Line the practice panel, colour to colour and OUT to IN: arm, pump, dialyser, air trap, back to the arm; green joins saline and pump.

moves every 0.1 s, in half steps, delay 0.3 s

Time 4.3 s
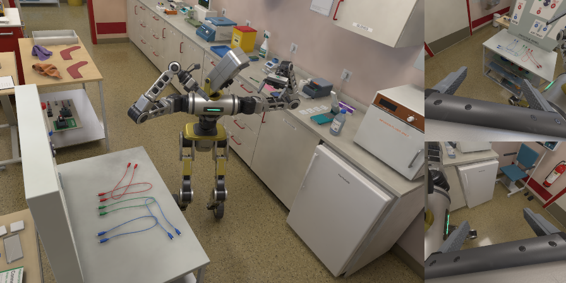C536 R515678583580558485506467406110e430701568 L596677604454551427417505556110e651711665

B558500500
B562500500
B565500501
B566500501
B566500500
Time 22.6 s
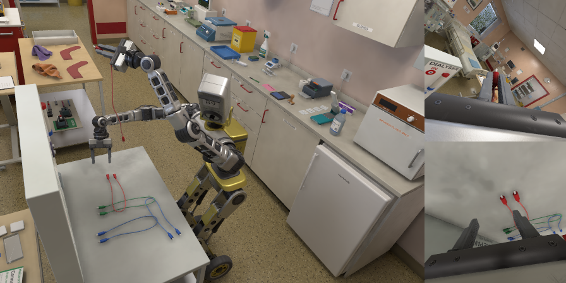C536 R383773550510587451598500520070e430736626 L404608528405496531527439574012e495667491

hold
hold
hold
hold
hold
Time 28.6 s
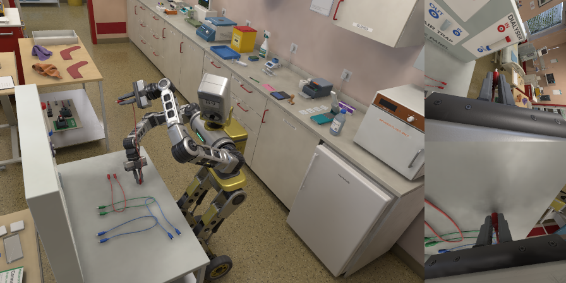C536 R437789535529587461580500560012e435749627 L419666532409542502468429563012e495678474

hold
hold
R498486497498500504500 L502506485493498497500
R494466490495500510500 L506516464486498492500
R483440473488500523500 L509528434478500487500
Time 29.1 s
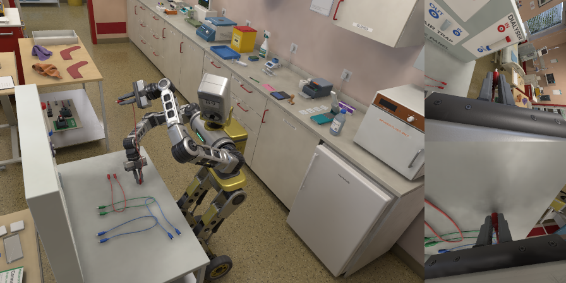C536 R437789535529587461580500560012e435749627 L419666532409542502468429563012e495678474

R475420454482498539500e481466484 L512538408471500483500
R469410441479496546500 L513544394470498481500
R465408435477496547500 L513544389471498483500
R462410430475496548500 L511544388471498483500
R460412426476496550500 L511544388471498483500
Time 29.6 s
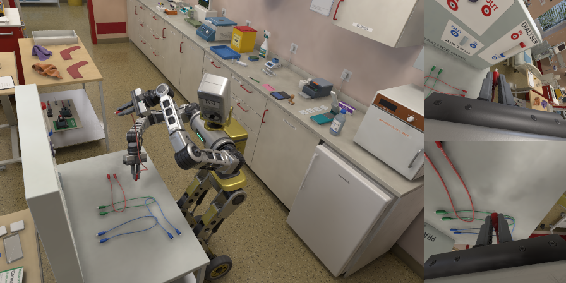C536 R433774528510587452577524559012e432744626 L421673516414551492461446575012e498680467

R457412425477498547500 L510544389472498484500
R457414425477498547500 L509544387475498485500
R456416424479496546500 L507540388475498485500
R456418424479496546500e495474449 L505540389475498485500
R455418422478498544500e498476450 L503540389476498487500
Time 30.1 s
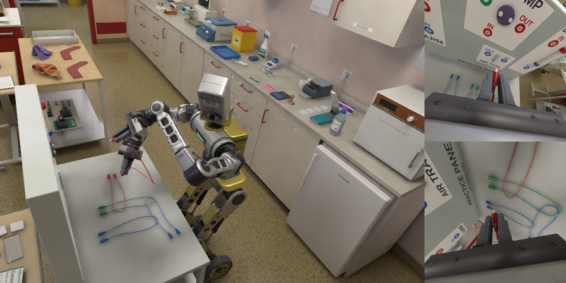C536 R421749508476571434554566552012e428736613 L424685485423559476454475585012e508686453

R453420423478498541500e501480448 L502540387476498487500
R452422424480498540500e504482449 L500540388476498487500
R449424423480498540500e506480445 L498538389478498487500
R448428422482496539500 L493538388478500487500
R444434424484496535500 L488536388479500489500
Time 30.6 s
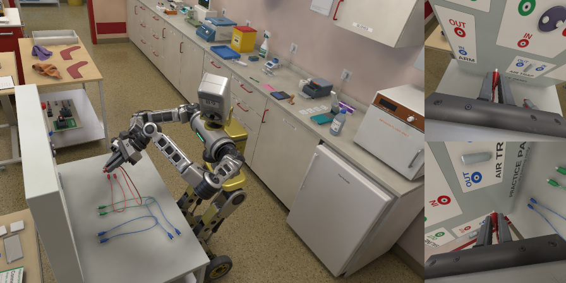C536 R409727487454542422519591537012e427730599 L425696454432562460451502587012e518693444

R439444427487498524500 L480534390482498490500
R439454434490500515500 L474530396486498492500
R445468447495500508500e521460445 L467526415491500496500
R454484462 L463516436
R469492479 L469506460
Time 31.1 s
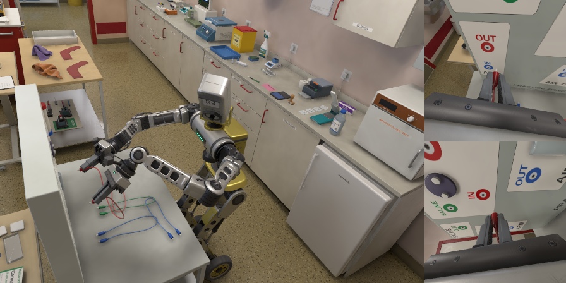C536 R394708466448515416489597524012e430724582 L421706423439560448452523584012e521699441

R480498491 L478500483
R491500496 L489498497
hold
hold
hold
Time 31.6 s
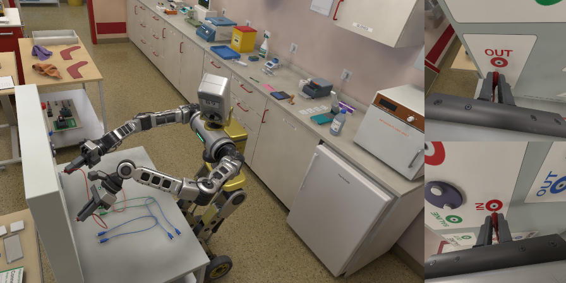C536 R385704458447512416487597522012e434716571 L414710410440559447452526584012e515701444

hold
hold
hold
hold
R496502498 L492496498
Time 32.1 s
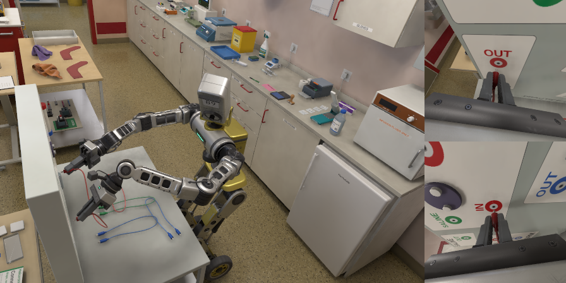C536 R385705458447512416487597522012e434716571 L413710410440559447452526584012e515701444

R492502495500498500500 L486496497
R491500494 L485496498
R490498495 L488498496
R489498493 L489500493
R487500494 L487502494
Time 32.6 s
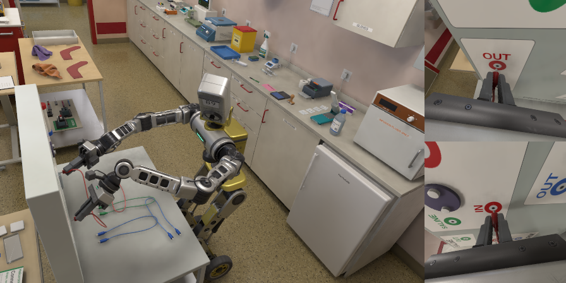C536 R384705458448513416487597522012e435716570 L412709410440559447452526584012e513701445

R484504493500502500500 L486502492499500503500
R480506494 L480504491
R476506491500504500500 L477504488498502504500
R470508490 L474506488
R466510490500504500500 L470508485496502505500
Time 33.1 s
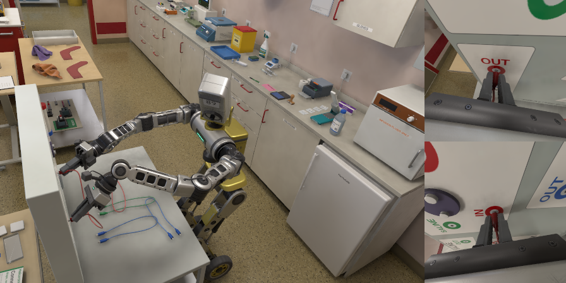C536 R381705456448512416487597522012e437714567 L409709408440559447452526584012e510700447

R467510492 L466510483
R467512492
R470510493 L474508488
R481508495500504500500 L483506492
R493504500500502500500 L493502497501502502500
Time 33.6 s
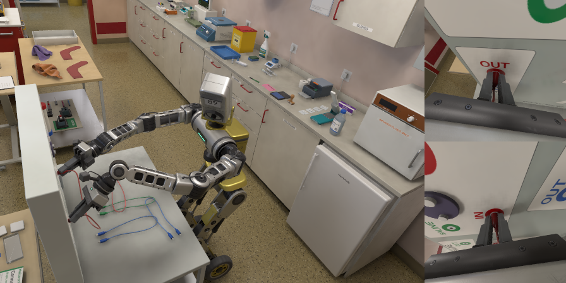C536 R380705455448513416487597523012e439713564 L408709408440559446451526583012e507701449

R500502500500500500500 L500498500
R505500501 L504498502500500500500
L504496502
R504500502
hold
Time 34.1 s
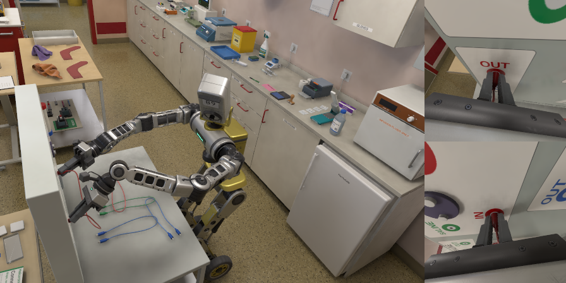C536 R380705455448513416487597523012e437713566 L408709408439559447452525584012e509700447

hold
R501498502500500500500 L503498501 B500500500
hold
hold
hold
R501498502500500500518 L501498502500500500518
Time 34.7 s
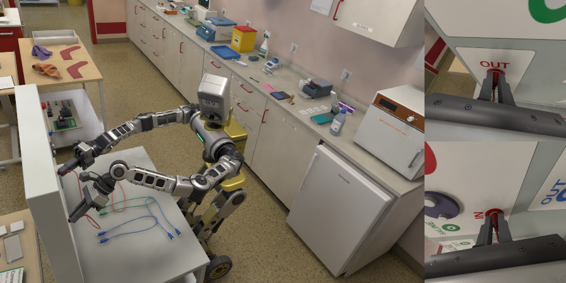C536 R380705455448513416487597522012e437713566 L408709408439559447452526584012e509700447

hold
hold
hold
R503502501 L504500502
R507502508 L511494510
R511504522 L518490526
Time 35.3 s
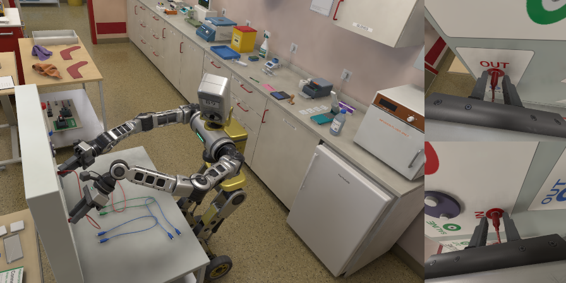C536 R380704456448513416487597522030e437713567 L408709408439559447452526584030e509700447

R519504542 L525490557
R527508563 L525496580502504499500
R530516585501502497500 L514510597503516498500
R527524598502504492540e469534599 L502526604505528497500
R522534606504506484500e475522602 L496536605504534495500
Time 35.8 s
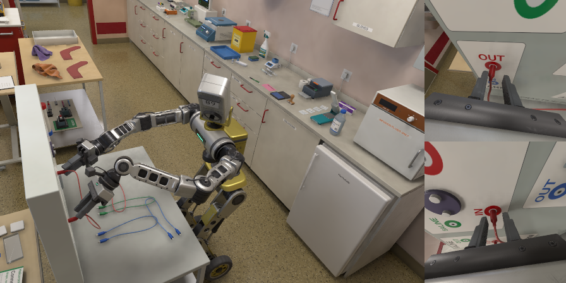C536 R383705460448513416487597523030e433717573 L412707414439559447452526584030e513700445

R520540610506506475500 L492540606503536493500
R516544612508508471500 L488544603504536491500
R513548614508508471500 L485546603503538489500
R512550612508510471500e505510597 L487550602503538489500
R509552611509510469500e511502596 L486550600505538490500
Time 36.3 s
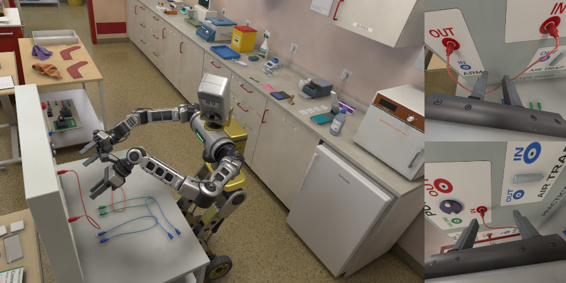C536 R390712487446521419499597525070e426726600 L413714442430563465475524594030e517703442

R509552611511510468500e518500595 L486552597505538490500
R507554612511510468500e525500595 L486554597505540490500
R505554612510510466500e531494593 L489556598506538491500
R505556612510512463500 L488554596510536494500
R506556611510512463500 L488554596511536495500
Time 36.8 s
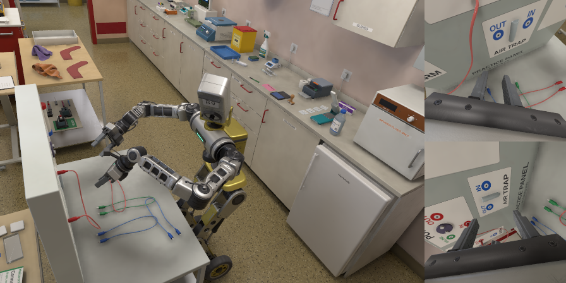C536 R393726518447542426528591531070e428728626 L409727470429570493512522597030e511708444

R506556611512512465500 L489554593511536498500
R504554610510512463500 L492556594513534502500
R504554610510512463500 L492556594515534502500
R504556610510512463500 L490558592515534502500
R504556610511512461500 L492558591514534503500
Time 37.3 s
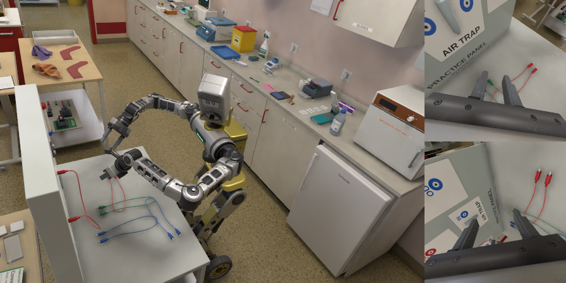C536 R395741549456564437559574534070e439726650 L406743497436573523546512588030e503716449

R504556610511514461500 L494560590512534504500
R505556609513514459500 L493562589512534504500
R505556609514514457500 L494562586512534504500
R504552603514514457500 L495560576509532504500
R503542587511514461500 L496556563505526501500
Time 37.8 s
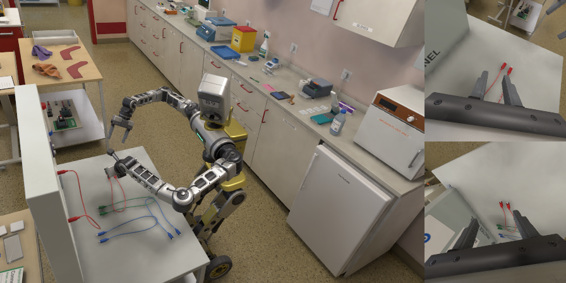C536 R396756580476582448584544531070e452721666 L404759522447567552572503569030e496730458

R503532563510512466500 L495546545503518501500
R504520537507508477500 L495532526
R503510517506504487500 L497520511500502500500
R500502504503502493500 L500508504
hold
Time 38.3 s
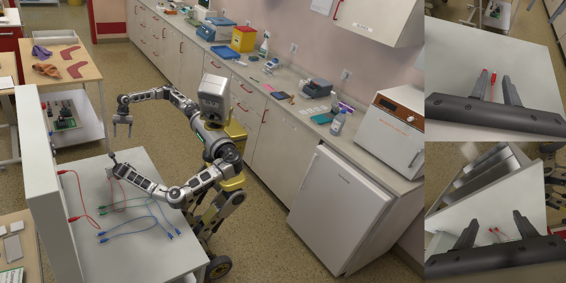C536 R398768605503591458597506522070e456720668 L403774541462561569588500548030e489742472

hold
hold
hold
R500500500 L496520505
L493540511
L492550517499502498500
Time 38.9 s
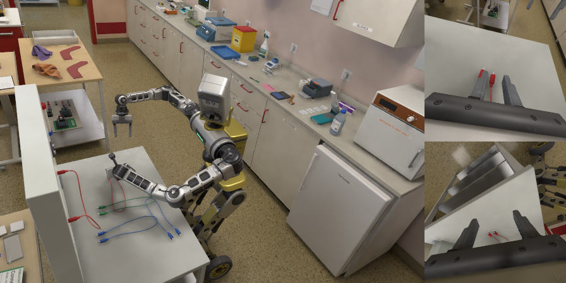C536 R398769607509591460598499520070e454721667 L402777543462561569588500548030e488743474

L492546517
L494540513
L496530509
L497518507
L498510504
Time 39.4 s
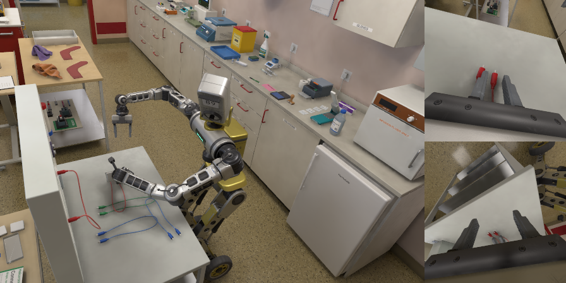C536 R398769607508591460598500520070e454721667 L400788547463562570588500547030e487747480

hold
hold
L500500500500500500470
hold
hold
hold
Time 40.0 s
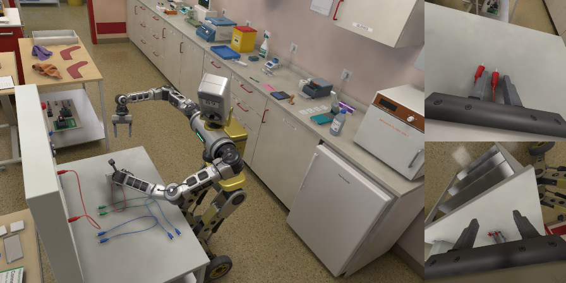C536 R398769607508591460598500520070e454721667 L400791548463562570588500547030e487749483

hold
hold
R498500497 L499484498
R496500493498500501500 L499460498502498499500
R494498487 L495426499512492497500
R492498484497500499500 L492402498524484497500
